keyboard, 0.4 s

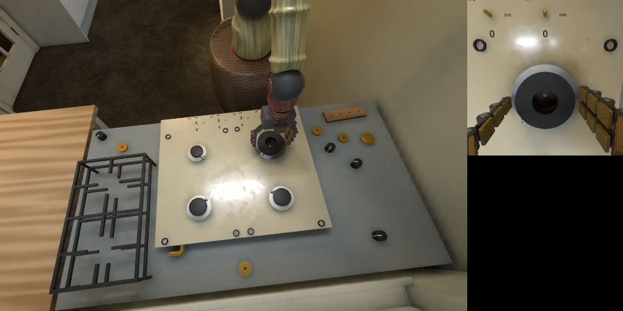R 110 661 364, 0 100 0, 99 0 15, 108. Base. Camera 747, -3 91 42, 100 4 0

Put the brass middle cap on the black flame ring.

> d2 r16 s1 x40
